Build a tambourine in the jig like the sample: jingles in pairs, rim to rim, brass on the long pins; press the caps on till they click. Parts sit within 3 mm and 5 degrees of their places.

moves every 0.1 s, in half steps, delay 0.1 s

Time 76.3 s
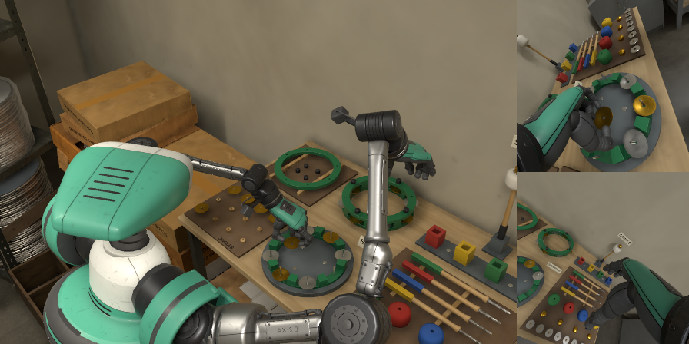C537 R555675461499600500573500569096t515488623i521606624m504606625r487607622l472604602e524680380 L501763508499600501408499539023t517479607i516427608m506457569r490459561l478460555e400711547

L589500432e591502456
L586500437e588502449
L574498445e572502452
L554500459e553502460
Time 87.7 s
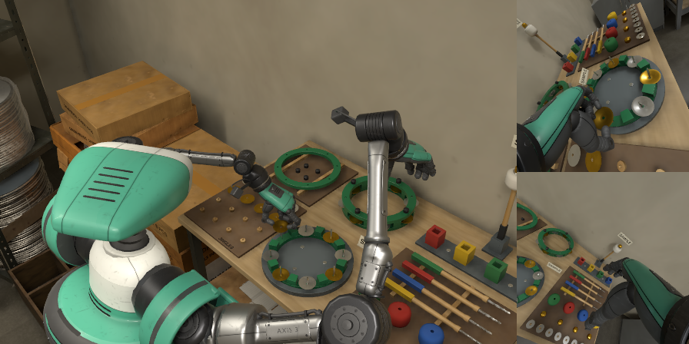C537 R555675461499600500573500569096t515488623i521606624m504606625r487607622l472604602e524680380 L494763525499600497408500539023t517480606i516427608m506457569r490459561l478460556e389711549

L500518500
L502528499
L500534500
L500538500
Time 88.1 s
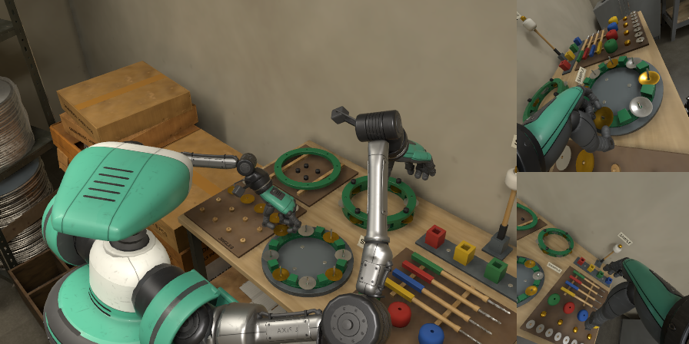C537 R555675461499600500573500569096t515488623i521606624m504606625r487607622l472604602e524680380 L494768525498599487408503539023t517480606i516427608m506457569r490459561l478460556e390714548

L499536498
L499522498
hold
L500500500
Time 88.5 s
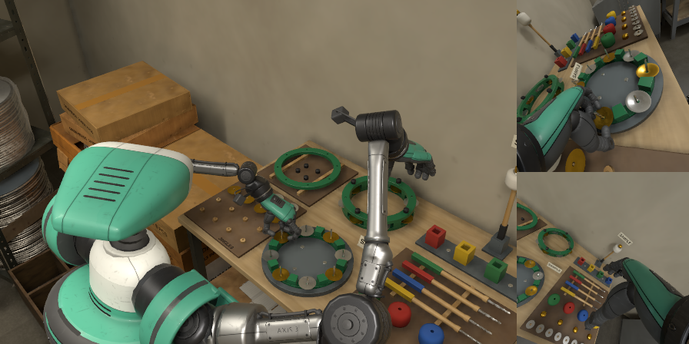C537 R555675461499600500573501569096t515488623i521606624m504606625r487607622l472604602e524680380 L494774525498599487408503539023t517480606i516427608m506457569r490459561l478460556e390717548

hold
Lt500499500
Li500501500
Lt500501500i500499500
Lt500502500i500498500
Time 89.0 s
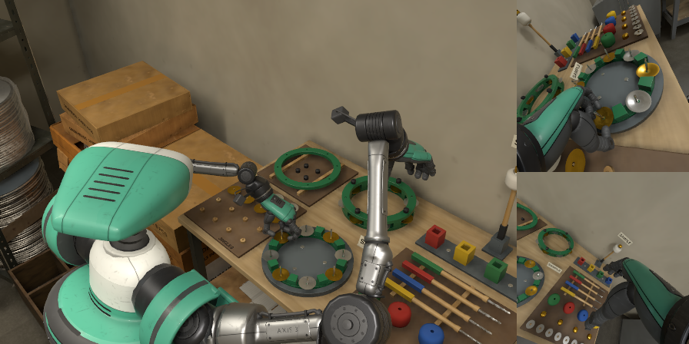C537 R555675461499600500572500569096t515488623i521606624m504606625r487607622l472604602e524680380 L494774525498599487408503538023t517480607i516427608m506457569r490459561l478460556e390717548

Lt499503500i500497500
Lt499503500i499496500m500500501r500500501
Lt499504502i499495501m500500503r500500502l500500502
Lm500500504l501501502
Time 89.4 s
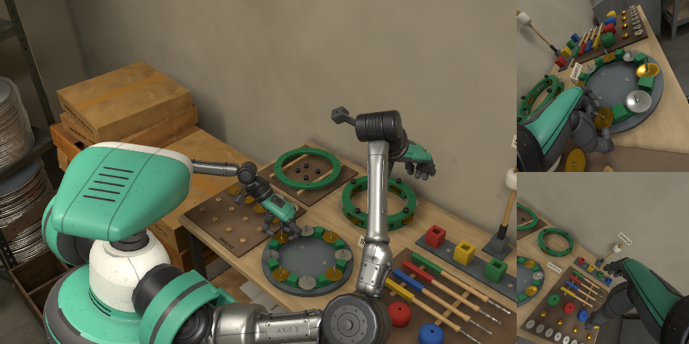C537 R555675461499600500572500569096t515488623i521606624m504606625r487607622l472604602e524680380 L494774525498599487408503539028t516483607i516424608m506457569r490459562l478460556e390717548

Lm500500504r500500502l501501502
Lr500500502l500500502
L500496500r500500502l500500502
L500480500r500500502
L498462504
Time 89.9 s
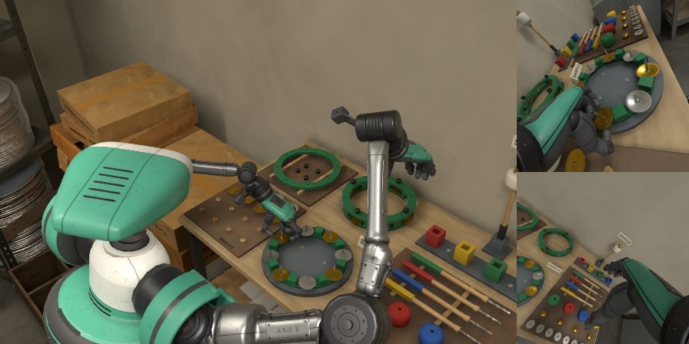C537 R555675461499600500572500569096t515488623i521606624m504606625r487607622l472604602e524680380 L494773525498599487408503538032t516485608i516421609m506457574r490459565l478461559e390717548

L497448524504500499500e494472505
L494444545509500498500
L491460555509500498500
L492482552507500499500
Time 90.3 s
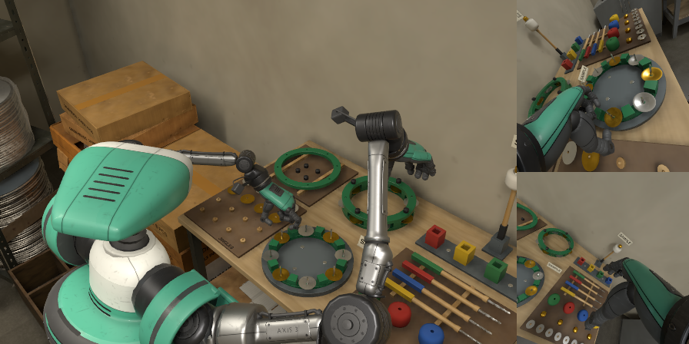C537 R555675461499600500572500569096t515488623i521606624m504606625r487607622l472604602e524680379 L493764530499600490408502539032t516485608i516421609m506457574r490460566l478461560e389713549

L494498545506500500500
L494504542506500500500
L492518549507500499500
L491532557509500498500
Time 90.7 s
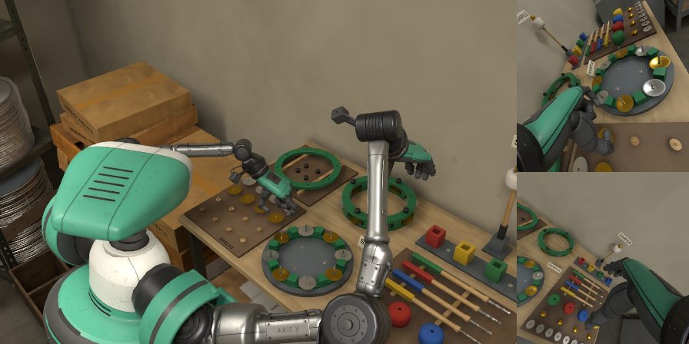C537 R555675461499600500573501569096t515488623i521606624m504606625r487607622l472604602e524680379 L492762540499600495408501539032t516485608i516421609m506457574r490460566l478461560e388712549

L494540545509500498500
L495538522
L497524505503500500500
L500508500
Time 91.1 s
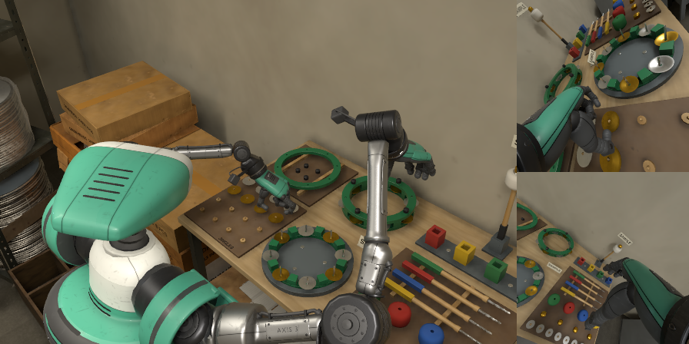C537 R555675461499600500573500569096t515488623i521606624m504606625r487607622l472604602e524680379 L491770549500600500408500539032t516485608i516421609m506457574r490460566l478461560e387715549

hold
hold
L497510500
L497520500
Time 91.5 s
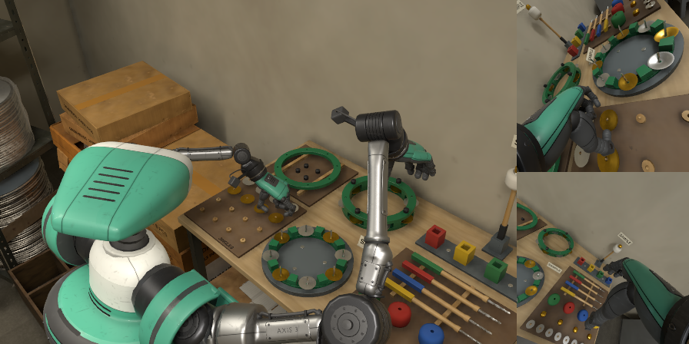C537 R555675461499600500573500569096t515488623i521606624m504606625r487607622l472604602e524680379 L491771549500600500408500539032t516485608i516421609m506457574r490460566l478461560e387715549

L496524498e500502500
L499522498
L500512500
hold
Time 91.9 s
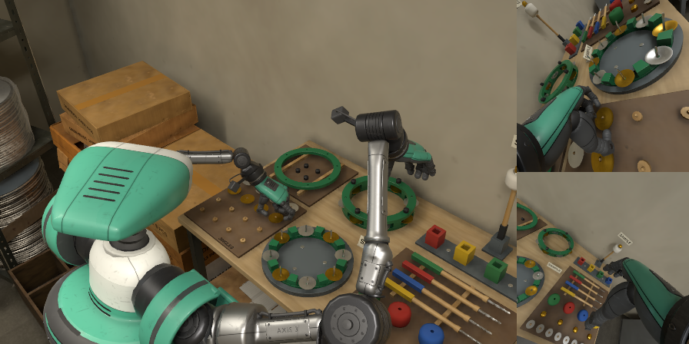C537 R555675461499600500572500569096t515488623i521606624m504606625r487607622l472604602e524680379 L491775549500600500408500539032t516485608i516421609m506457574r490460566l478461560e387716548

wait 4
L499498498
hold
hold
hold
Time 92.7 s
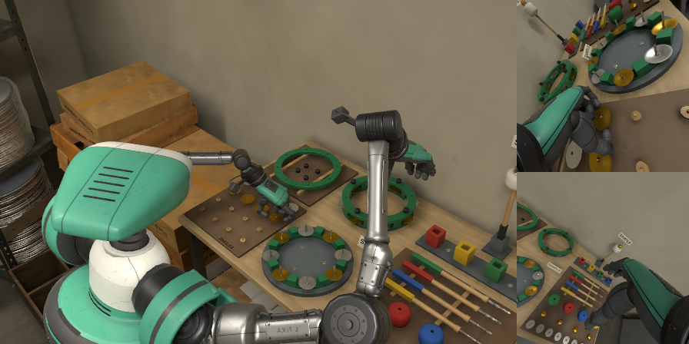C537 R555675461499600500572500569096t515488623i521606624m504606625r487607622l472604602e524680379 L490776548500600500408500539032t516485608i516421609m506457574r490460566l478461560e387716548

L500498503t501495498i501505499
Lt501492498i501507499
Lt500498500i500502500m500500499r500500499l501500499
Lt500499499i500502499m500500501r500501500l501500500
Lt500501499i501502499
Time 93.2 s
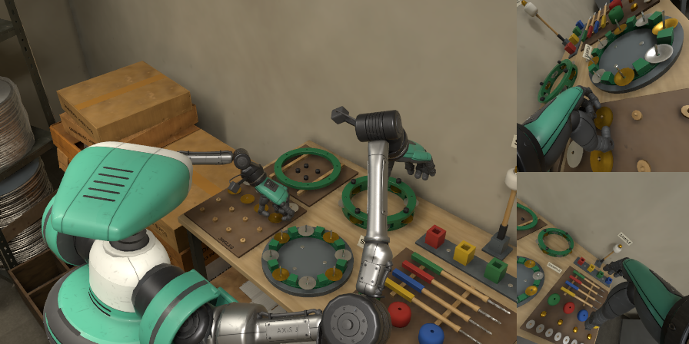C537 R555675461499600500572500569096t515488623i521606624m504606625r487607622l472604602e524680379 L490776549500600500408500539025t516481607i516425609m506457573r490460566l479461559e387716548

Lt500499499i501504499m500500498r500500498l500499499
Ll500500498
Lt500501500i500501500m500499500r500500501l500500501
Lt500498499i500502499m500499500r500499500l501500500
Lm500500498r500499498l500499499
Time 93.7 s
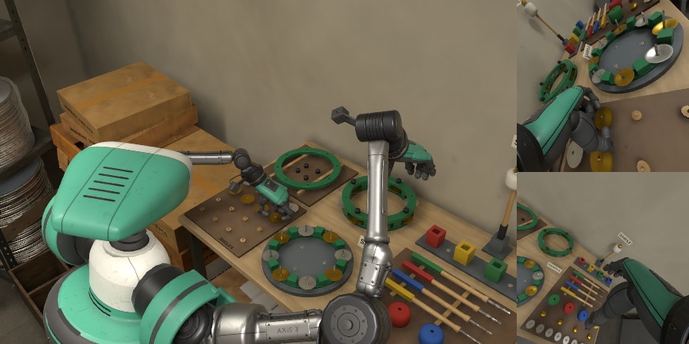C537 R555675461499600500573500569096t515488623i521606624m504606625r487607622l472604602e524680379 L491776549500600500408500539024t516481607i517427608m506457572r490460564l479461558e387716548

Lt500498500i500503499r500500497l500500497
Lm500500497r500500497l500500498
Lm500500498l500500498
Lm500500498r500499498
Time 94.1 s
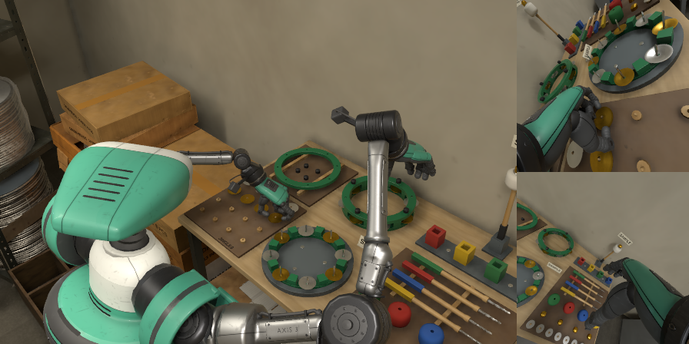C537 R555675461499600500572500569096t515488623i521606624m504606625r487607622l472604602e524680379 L491776549500600500408500539024t516480607i516427608m506456570r490460562l479461557e387716548

L500498500
L500496500
L500492500
L500484500
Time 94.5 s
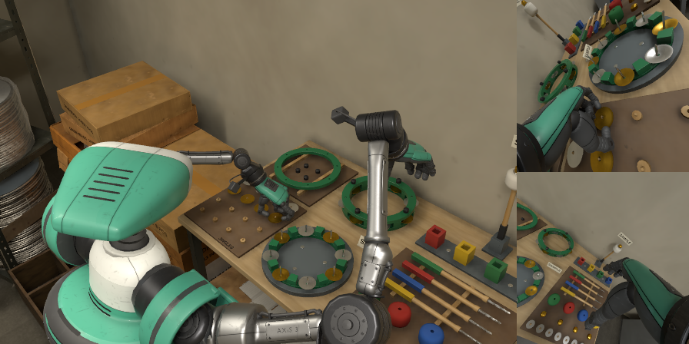C537 R555675461499600500572500569096t515488623i521606624m504606625r487607622l472604602e524680379 L490775549500600500408500539024t516481607i517427608m506456568r490459561l478460555e387716548

L500472497
L507454486
L518440472
L534448445
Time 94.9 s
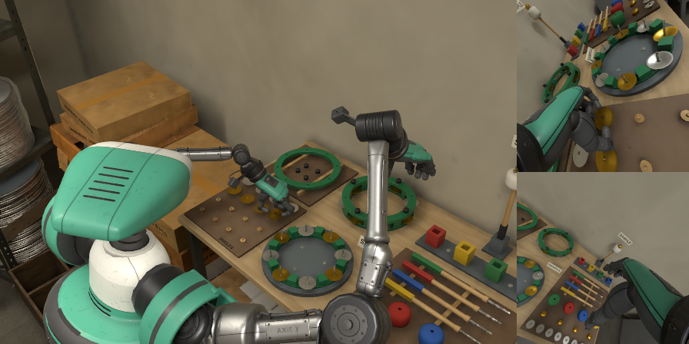C537 R555675461499600500572500569096t515488623i521606624m504606625r487607622l472604602e524680379 L491771548500600500408500539024t516481607i517427608m506456568r490459561l478460555e387715549

L549466424e541482496
L555486411e552486493
L557494409e556490489
L556500408e561496485
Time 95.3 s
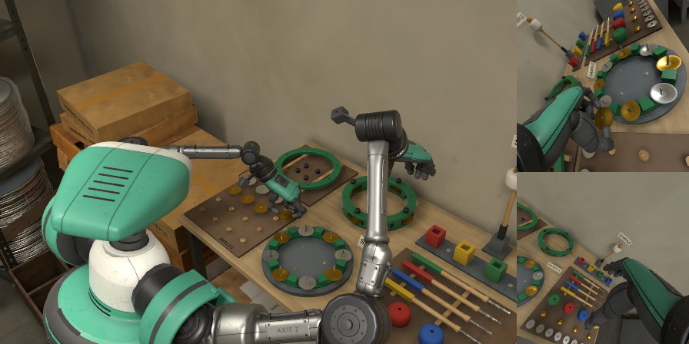C537 R555675461499600500573500569096t515488623i521606624m504606625r487607622l472604602e524680379 L500762534500600500408500539024t516481607i517427608m506456568r490459561l478460555e395711548

L557498409e563496481
L557498409e564498477
L556498408e566498473
L556500408e565496468
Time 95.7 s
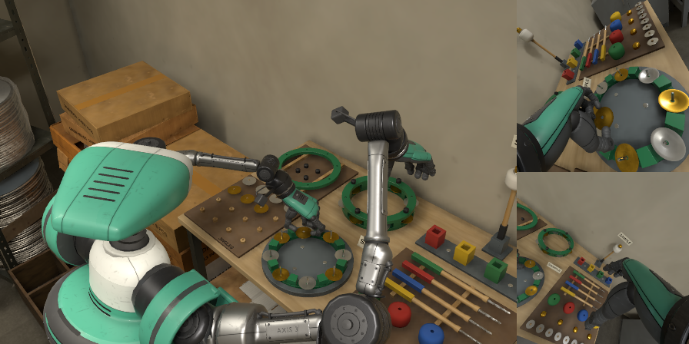C537 R555675461499600500572501569096t515488623i521606624m504606625r487607622l472604602e524680380 L510762517499600500408499539024t516481607i517427608m506456568r490459561l478460555e408710544

L555500411e565496463
L552502416e563498460
L546504424e556502460
L533508443e539504469
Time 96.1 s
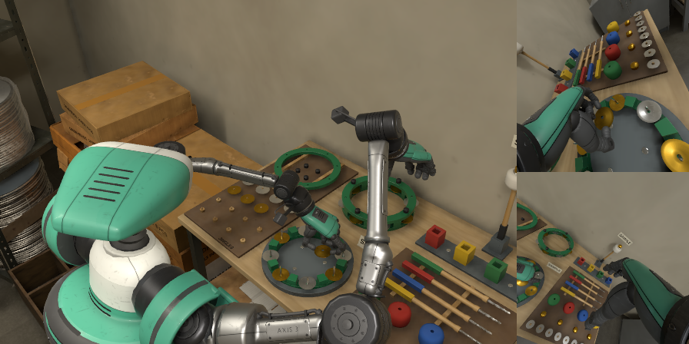C537 R555675461499600500572500569096t515488623i521606624m504606625r487607622l472604602e524680380 L521762499499600500408499539024t516481607i517427608m506456568r490459561l478460555e422709536

L521508466500500497500e523504481
L508506485
hold
hold
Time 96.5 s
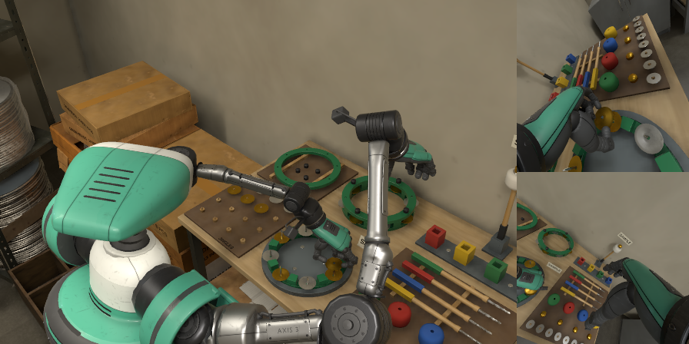C537 R555675461499600500572500569096t515488623i521606624m504606625r487607622l472604602e524680380 L528764488500600501408500539024t516481607i517427608m506456568r490459561l478460555e428710531

L500500500
hold
L500502500
L500506500
L500512500
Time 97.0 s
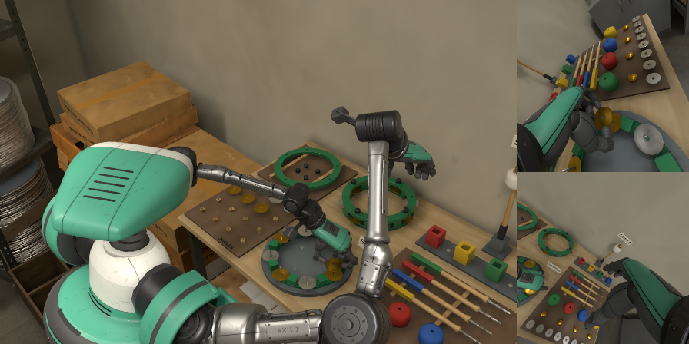C537 R555675461499600500572500569096t515488623i521606624m504606625r487607622l472604602e524680380 L528765488500600501408500539024t516481607i517427608m506456568r490459561l478460555e428710531

L500518500
L500522500
L500524500
L498526501
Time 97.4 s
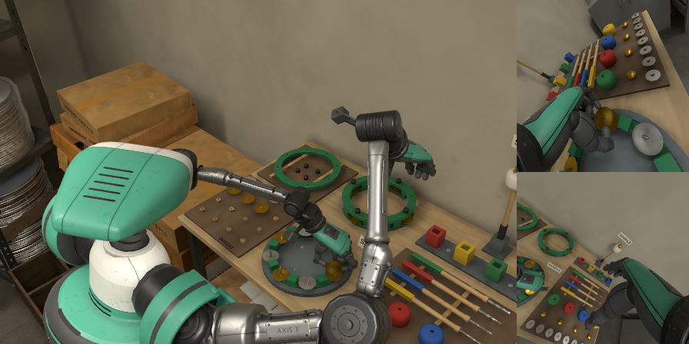C537 R555675461499600500573500569096t515488623i521606624m504606625r487607622l472604602e524680380 L528767488500600501408500539024t516481607i517427608m506456568r490459561l478460555e428712531

L498524501
L498514501
hold
hold
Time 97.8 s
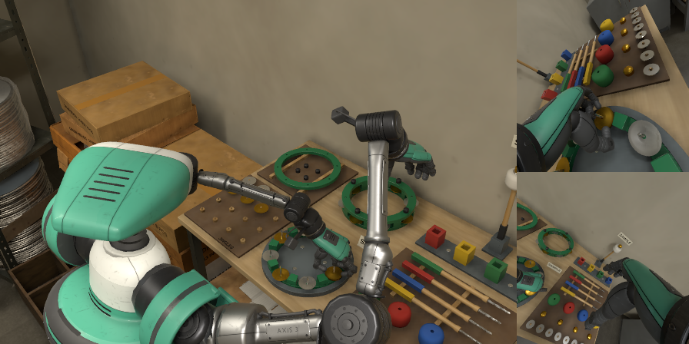C537 R555675461499600500573500569096t515488623i521606624m504606625r487607622l472604602e524680380 L528773488500600500408500539024t516481607i517427608m506456568r490459561l478460555e428715531

Lt499499499i500502500
Li500501500
Lt500501500i500499500
Lt500502500
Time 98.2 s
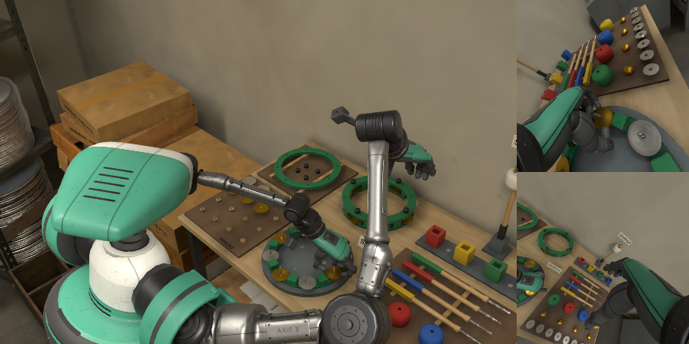C537 R555675461499600500572500569096t515488623i521606624m504606625r487607622l472604602e524680380 L528773488500600500408500539024t516480607i516427608m506456568r490459561l478460555e428715531

Lt499503501i500498500
Lt499505502i499494501m500500503r500500502l500500502
Lm500500504
Lt500502501m500500504
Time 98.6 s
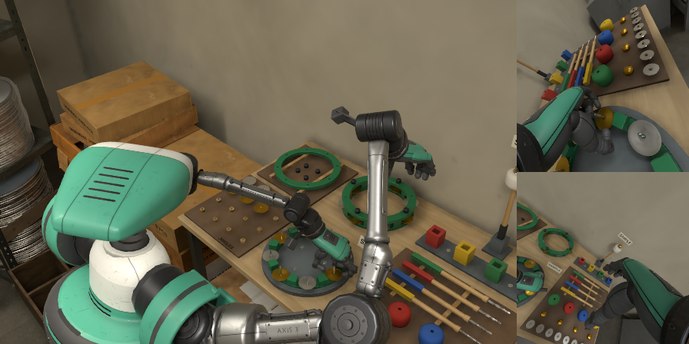C537 R555675461499600500572500569096t515488623i521606624m504606625r487607622l472604602e524680380 L528773488500600500408500539030t515485608i516423608m506456570r490459562l478460556e428715531

L500496500m500500503r500500502l500500502
L500482500
L497464503r500500502
L484450524m500500501l501500501
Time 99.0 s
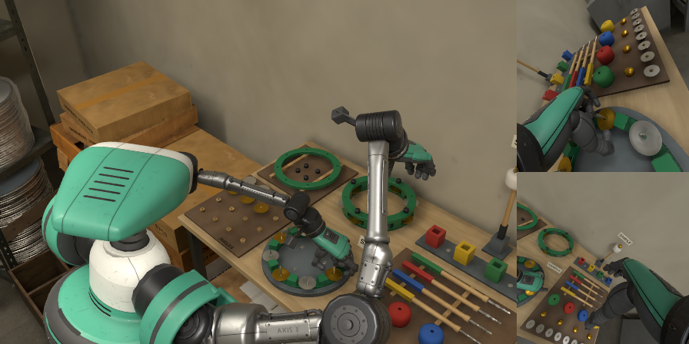C537 R555675461499600500572501569096t515488623i521606624m504606625r487607622l472604602e524680380 L528770488501600500408500539032t515486609i516421609m506457574r490459564l478460558e428714531

L466448550r500501501e462472535
L452464573r500501501e443478544
L442484586e431492546
L439496592e426502542
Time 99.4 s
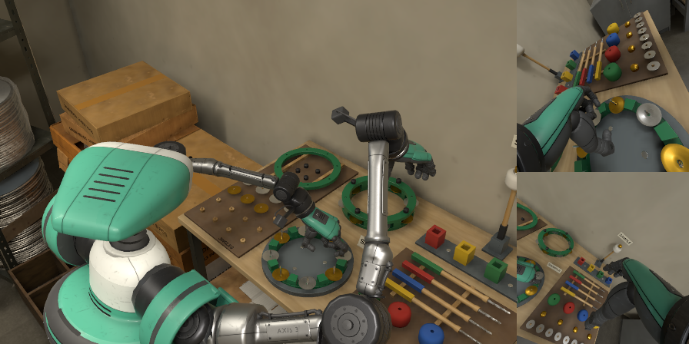C537 R555675461499600500572500569096t515488623i521606624m504606625r487607622l472604602e524680380 L520762500501600501408501539032t515486609i516421609m506457574r490460565l479461559e421709537

L436500591e426504537
L437500593e427502531
L437500593
L437500590
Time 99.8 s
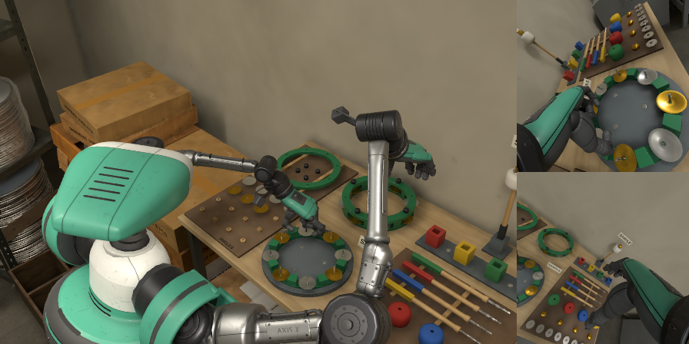C537 R555675461499600500572500569096t515488623i521606624m504606625r487607622l472604602e524680380 L507762519501600500408501539032t515486609i516421609m506457574r490460566l479461559e405710545

L437498590
L436500591
L437500593e444498508
L439504592e450494506
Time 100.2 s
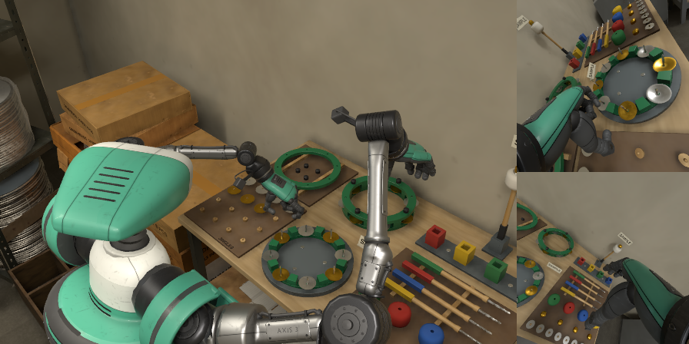C537 R555675461499600500572500569096t515488623i521606624m504606625r487607622l472604602e524680380 L495762538501600500408501539032t515486609i516421609m506457574r490460566l479461559e391711549

L440508590501500502500
L442520583
L449530573
L465536548
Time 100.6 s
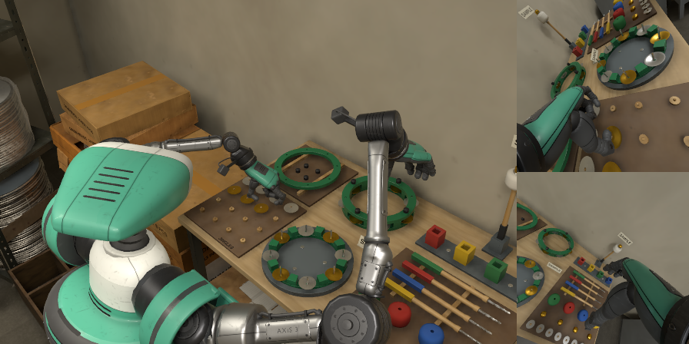C537 R555675461499600500572500569096t515488623i521606624m504606625r487607622l472604602e524680380 L483765556501600501408500539032t515486609i516421609m506457574r490460566l479461559e380712549

L483534523
L495522507
hold
hold
